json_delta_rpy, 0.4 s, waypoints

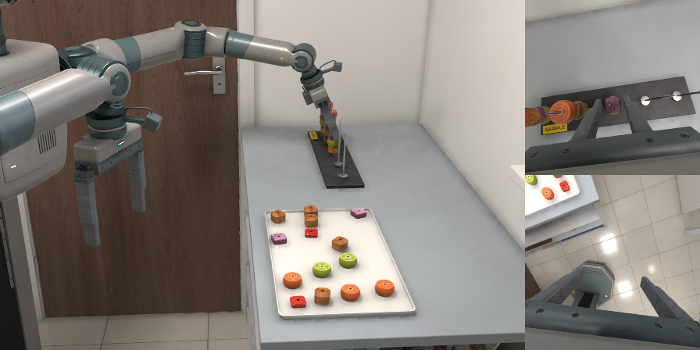R 486 -191 1075, 0 0 -100, 0 -100 0, 128. L 562 819 907, 36 18 -91, 46 -89 1, 47. Base. Camera 1161 -1058 1644, -37 83 -41, 91 41 0

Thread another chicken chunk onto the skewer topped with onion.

{"right": {"position": {"x": 0.2, "y": 0.1, "z": 0.0}, "rotation": {"roll": 0.1, "pitch": 0.0, "yaw": 0.0}}, "left": {"position": {"x": -12.9, "y": -14.8, "z": 28.6}}}
